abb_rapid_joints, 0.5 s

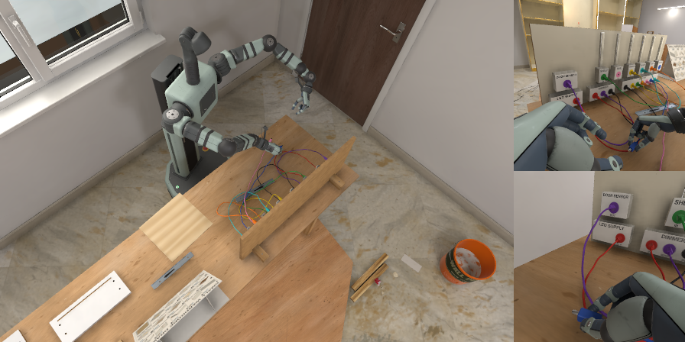R joints 90 3 52 91 16 45 11, 525 116 41, 15 66 -74, 97 -23 -1, 0, tips 13 30 105, 15 50 106, 6 37 59, -8 34 53. L joints 112 58 37 73 -5 -62 -38, 521 286 199, -40 -68 -61, -86 50 0, 15, tips 13 -20 104, 13 -59 105, 6 -37 62, -8 -34 55. Torso joints 745. Base. Camera 891 -1014 1892, -19 44 -88, 88 48 5
T_ROB_R: MoveAbsJ [90.1,2.8,51.9,91.4,16.4,44.8,11.4], vmax, fine, tool0;
T_ROB_R: g_MoveTo 0.2;
T_ROB_R: Set_thumb [12.9,30.5,105.0];
T_ROB_R: Set_index [14.8,49.9,106.3];
T_ROB_R: Set_middle [5.6,36.7,59.2];
T_ROB_R: Set_ring [-8.3,33.8,53.0];
T_ROB_L: MoveAbsJ [112.1,58.0,37.3,73.3,-4.7,-62.3,-37.8], vmax, fine, tool0;
T_ROB_L: g_MoveTo 14.8;
T_ROB_L: Set_thumb [12.6,-20.4,104.1];
T_ROB_L: Set_index [12.7,-58.7,105.3];
T_ROB_L: Set_middle [5.6,-36.8,62.1];
T_ROB_L: Set_ring [-8.2,-34.0,55.4];
Set_torso [745.5];
Set_base [0.0,0.0,0.0];

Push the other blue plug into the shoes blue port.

T_ROB_R: MoveAbsJ [95.2,21.4,69.6,112.8,49.4,51.3,41.8], vmax, fine, tool0;
T_ROB_R: g_MoveTo 0.0;
T_ROB_R: Set_thumb [14.8,46.2,99.5];
T_ROB_R: Set_index [15.7,33.7,99.9];
T_ROB_R: Set_middle [5.6,36.7,54.9];
T_ROB_R: Set_ring [-8.3,33.9,49.2];
T_ROB_L: MoveAbsJ [112.3,58.0,37.3,73.2,-4.6,-62.4,-37.8], vmax, fine, tool0;
T_ROB_L: g_MoveTo 14.7;
T_ROB_L: Set_thumb [12.5,-20.2,104.0];
T_ROB_L: Set_index [12.7,-59.1,104.9];
T_ROB_L: Set_middle [5.6,-36.9,62.2];
T_ROB_L: Set_ring [-8.1,-34.0,54.9];
